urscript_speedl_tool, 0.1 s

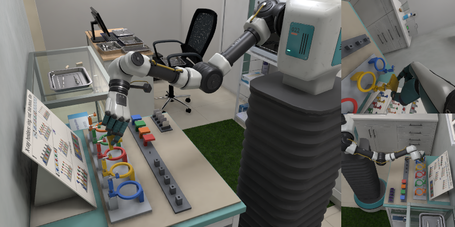R -186 487 742, -41 88 -25, 41 -6 -91, 20, tips 14 22 124, 15 69 125, 6 45 63, -11 43 56, -22 42 51. Base. Camera 686, 0 48 88, 100 1 0

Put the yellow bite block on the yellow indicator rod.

speedl(in_tool([-0.009, 0.009, 0.003, 0.00, 0.00, 0.00]), a=5)
rq_move(241)
set_thumb([0.000, 0.000, 0.000])
set_index([0.000, 0.000, 0.000])
set_middle([0.000, 0.000, 0.000])
set_ring([0.000, 0.000, 0.000])
set_little([0.000, 0.000, 0.000])
set_base([0.000, 0.000, 0.00])
